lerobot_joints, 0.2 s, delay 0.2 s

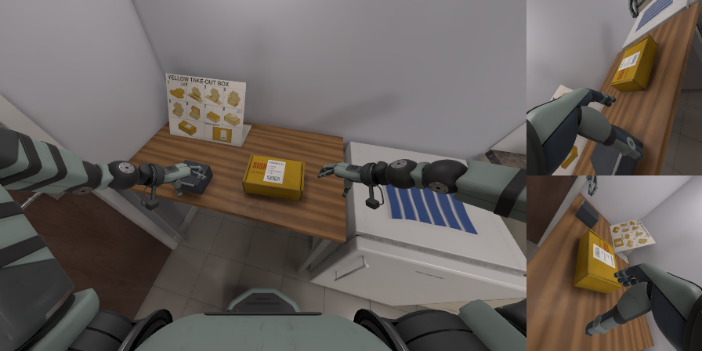R joints 150 60 14 121 13 -8 -80, 468 -231 156, 12 13 -98, 69 70 18, 81, tips 12 -11 103, 18 89 104, 3 89 105, -11 91 103. L joints 146 21 -22 120 -42 -5 -66, 469 238 152, 13 -12 -98, -69 70 -18, 81, tips 13 11 103, 20 -87 105, 6 -89 106, -9 -34 55. Torso joints 758. Base. Head 0 52. Camera 130 -1 635, 62 0 -79, 0 -100 0
{"right_j1.pos": 150.5, "right_j2.pos": 60.4, "right_j3.pos": 14.2, "right_j4.pos": 121.4, "right_j5.pos": 13.0, "right_j6.pos": -8.1, "right_j7.pos": -80.1, "right_grip.pos": 100, "right_thumb_x.pos": 12.5, "right_thumb_y.pos": -10.5, "right_thumb_z.pos": 103.1, "right_index_x.pos": 17.8, "right_index_y.pos": 89.5, "right_index_z.pos": 104.1, "right_middle_x.pos": 3.4, "right_middle_y.pos": 89.2, "right_middle_z.pos": 105.5, "right_ring_x.pos": -10.8, "right_ring_y.pos": 90.6, "right_ring_z.pos": 102.6, "left_j1.pos": 146.4, "left_j2.pos": 20.8, "left_j3.pos": -22.3, "left_j4.pos": 119.9, "left_j5.pos": -41.7, "left_j6.pos": -4.5, "left_j7.pos": -65.7, "left_grip.pos": 100, "left_thumb_x.pos": 12.9, "left_thumb_y.pos": 10.8, "left_thumb_z.pos": 103.1, "left_index_x.pos": 19.8, "left_index_y.pos": -87.1, "left_index_z.pos": 105.0, "left_middle_x.pos": 5.6, "left_middle_y.pos": -89.0, "left_middle_z.pos": 105.6, "left_ring_x.pos": -8.5, "left_ring_y.pos": -33.9, "left_ring_z.pos": 55.5, "t1.pos": 757.9, "forward.pos": 0.0, "left.pos": 0.0, "turn_left.pos": 0.0, "pan.pos": 0.0, "tilt.pos": 51.6}

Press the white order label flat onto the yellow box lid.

{"done": true}
